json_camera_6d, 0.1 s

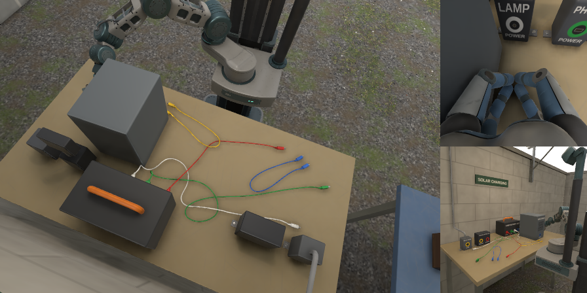R -479 -95 982, -17 93 32, -61 -35 71, 9, tips 0 -12 156, 16 0 158, 0 15 157, -15 0 158. Base. Camera 922, 9 -42 -90
{"arm": {"position": [-0.479, -0.095, 0.982], "rotation": [-0.773, 0.070, -0.630, -0.610, -0.354, 0.709], "gripper": 0.009, "thumb": [0.000, -0.012, 0.156], "index": [0.016, 0.000, 0.158], "middle": [0.000, 0.015, 0.157], "ring": [-0.015, 0.000, 0.158]}, "base": [0.000, 0.000, 0.000]}

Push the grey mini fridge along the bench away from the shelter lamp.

{"arm": {"position": [-0.451, -0.079, 0.975], "rotation": [-0.736, 0.087, -0.671, -0.650, -0.364, 0.666], "gripper": 0.024, "thumb": [0.000, -0.028, 0.160], "index": [0.016, 0.000, 0.158], "middle": [0.000, 0.015, 0.158], "ring": [-0.016, 0.000, 0.158]}, "base": [0.000, 0.000, 0.000]}
